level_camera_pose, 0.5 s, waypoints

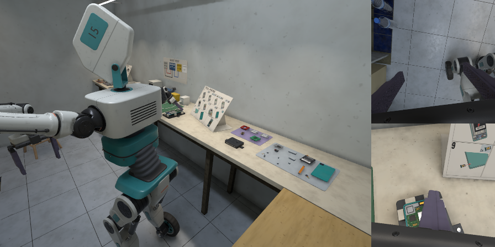R -23 599 1614, 64 74 22, 31 1 -95, 0. L -654 532 671, 0 100 0, 52 0 86, 128. Base. Camera 1446, 1 42 91, 100 -2 0
R494650653564574522531501405000 L337633418500600500552500586128 B500500500

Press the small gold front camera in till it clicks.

R494653653563575521531500405000
